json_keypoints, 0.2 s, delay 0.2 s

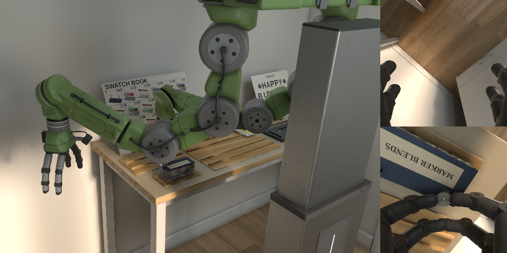R 448 139 49, 6 4 -100, -48 88 0, 13, tips 18 -14 130, 18 15 130, -18 6 130, -18 -4 130. L 381 510 144, 0 0 -100, -72 69 0, 126, tips 18 72 147, 18 -72 147, -18 -71 147, -18 71 147. Base. Camera -583 791 711, 74 -55 -39, -59 -81 4
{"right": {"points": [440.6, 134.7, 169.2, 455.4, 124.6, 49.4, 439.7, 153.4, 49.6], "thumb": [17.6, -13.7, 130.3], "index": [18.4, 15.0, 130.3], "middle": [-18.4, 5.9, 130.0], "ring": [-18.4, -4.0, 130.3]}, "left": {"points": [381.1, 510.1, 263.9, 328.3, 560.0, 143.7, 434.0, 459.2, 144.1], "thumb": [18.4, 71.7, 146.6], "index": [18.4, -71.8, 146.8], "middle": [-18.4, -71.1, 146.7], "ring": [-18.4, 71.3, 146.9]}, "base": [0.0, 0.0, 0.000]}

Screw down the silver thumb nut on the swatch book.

{"right": {"points": [440.6, 135.1, 169.3, 456.9, 122.3, 49.5, 438.3, 156.3, 49.6], "thumb": [17.8, -17.6, 130.1], "index": [18.4, 17.3, 130.0], "middle": [-18.4, 9.3, 130.2], "ring": [-18.4, -7.5, 130.7]}, "left": {"points": [381.2, 510.4, 263.7, 328.3, 560.2, 143.4, 434.0, 459.4, 144.0], "thumb": [18.4, 71.7, 146.7], "index": [18.4, -71.7, 146.9], "middle": [-18.4, -70.8, 146.8], "ring": [-18.4, 71.2, 147.0]}, "base": [0.0, 0.1, 0.000]}
